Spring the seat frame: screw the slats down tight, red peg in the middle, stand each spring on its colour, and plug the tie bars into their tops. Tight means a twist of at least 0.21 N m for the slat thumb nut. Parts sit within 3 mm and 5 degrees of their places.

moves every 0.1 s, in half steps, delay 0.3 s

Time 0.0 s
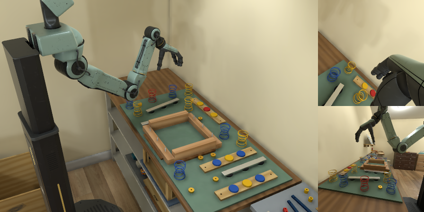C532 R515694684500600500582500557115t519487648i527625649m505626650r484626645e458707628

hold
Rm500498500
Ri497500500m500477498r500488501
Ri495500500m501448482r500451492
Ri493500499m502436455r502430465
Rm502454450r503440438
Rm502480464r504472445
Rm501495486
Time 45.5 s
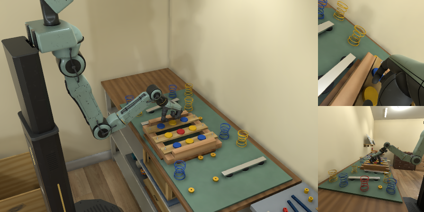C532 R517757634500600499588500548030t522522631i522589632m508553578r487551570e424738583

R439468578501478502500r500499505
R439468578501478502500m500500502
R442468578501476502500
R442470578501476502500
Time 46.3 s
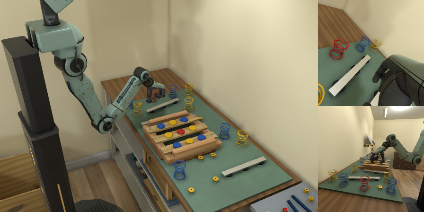C532 R492743668501600499567500574033t522520632i522592634m508552589r487549580e425735596

R441498581503476500500
R445520573503478500500
R452542562501482502500
R467568543501488502500
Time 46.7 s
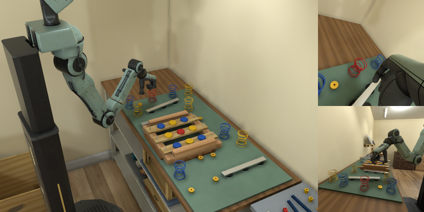C532 R478739686500600499553501585033t522520632i522592634m508552589r487549580e425733604

R483588523503494500500
R495596506
R499592498
R500576497
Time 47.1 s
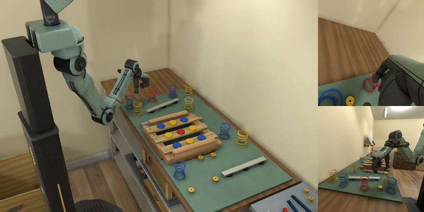C532 R469750698500600499542501591033t522520632i522592634m508552589r487549580e421734604

R502558496
R503532498
hold
hold
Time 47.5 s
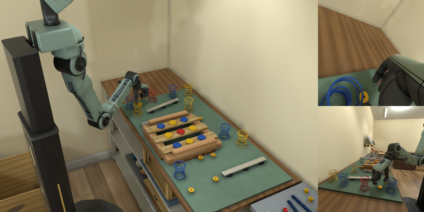C532 R468768699500600500542500591033t522520632i522592634m508552589r487549580e418736599

hold
R500502500t500502497i500498497
R502506499t501505497i501495497
R502514499t501505497
R500522500i500496499
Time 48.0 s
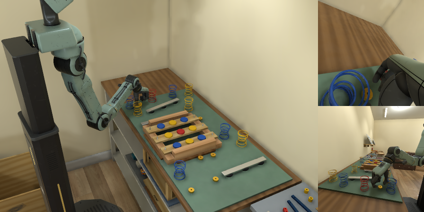C532 R468770699500600500542500591033t522520632i522592634m508552589r487549580e418736598

R500522500t500502499i500495499
R499516498i501495500
R499508498t500503500i501495500
R500502500t500504500i501495500
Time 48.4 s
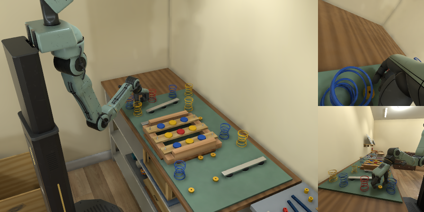C532 R469774699500600500542500591025t522525629i522586630m508552589r487549580e417736597

Rt500504500i500495500
Rt500504500i500495500
R500500500t500503500i500495500
Rt500503500i501495500
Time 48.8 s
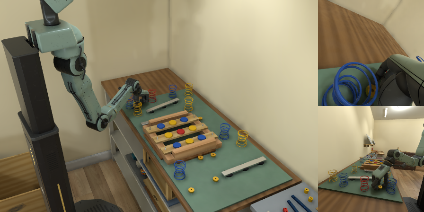C532 R468776698500600500542500591018t522529629i523580630m508552589r487549580e417737597

Rt500504500i501495500
Rt500500499i500499500
Rt500502499i500498499m500500499r500500499
Rt500504498i500496497m500500496r500500496
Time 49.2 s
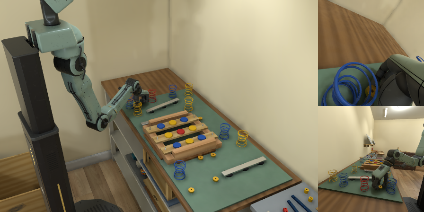C532 R469776698500600500542500591012t522532629i524575631m508552589r487549580e417737597

Rt500505498i501495497
Rt500506498i501493497m500500496r500500496
Rm500500496r500500497
Rm500500496r500500497
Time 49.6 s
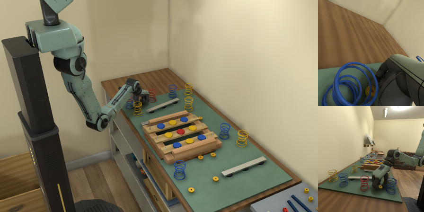C532 R469776698500600500542500591010t522534628i524574630m508552587r487549577e417737597

Rm500500496r500501497
R500498500
R500482500t500504498m500500496r500501497
R500460500
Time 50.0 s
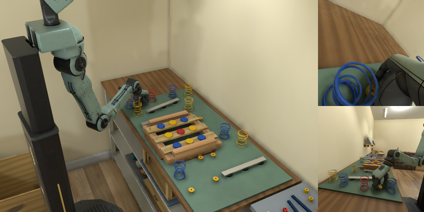C532 R468776698500600500542500591009t522535629i524575631m508552582r487549573e417737597

R502436496m500501497r500501497
R504418489
R510414470
R515422448m500501499r500501499
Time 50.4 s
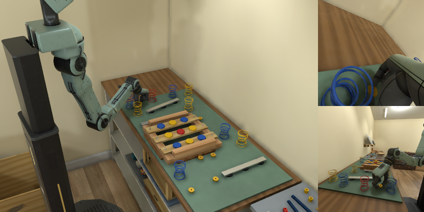C532 R468770698500600500542500591009t522535629i524575631m508553578r487550570e418736598

R522440424
R526460409
R528478400
R530492398
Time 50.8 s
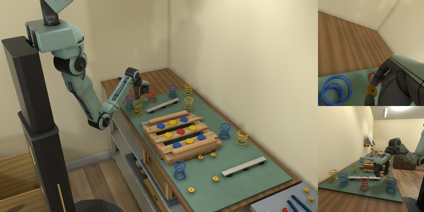C532 R471752690501600501542499591010t522535629i524575631m508554576r487551568e420736597

R530502398
R528508400
R528510400
R530510398
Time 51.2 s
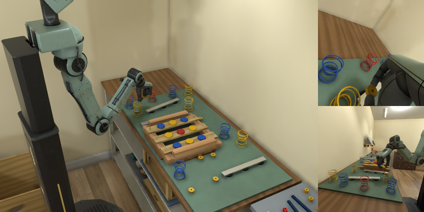C532 R477748668500600501542499591010t522535629i524575631m508554576r487552568e417739587

R530512398
R529514397
R530512398
R528510400
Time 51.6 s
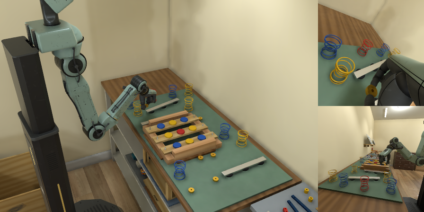C532 R484750646500600501542499591010t522535629i524575631m508554576r487552568e413740578

R528510400
R529512397
R530514398
R528512400
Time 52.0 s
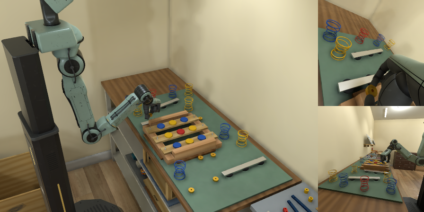C532 R490752624500600501542499591010t522535629i524575631m508554576r487552568e411740574

R526512406
R525514418
R517520441
R510522464
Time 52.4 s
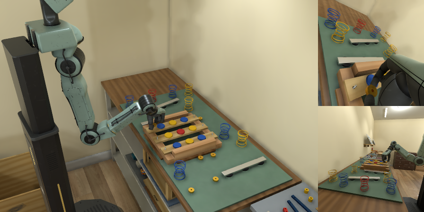C532 R496754602500600501542499591010t522535629i524575631m508554576r487552568e414740572

R503514485
hold
R500500500
hold
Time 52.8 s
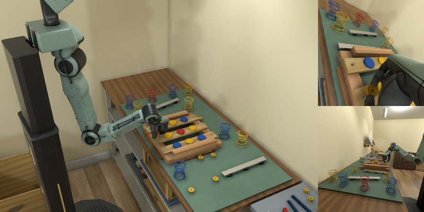C532 R499758591500600501542499591010t522535629i524575631m508554576r487552568e415740570

hold
R502504499
R502506499
R500506500
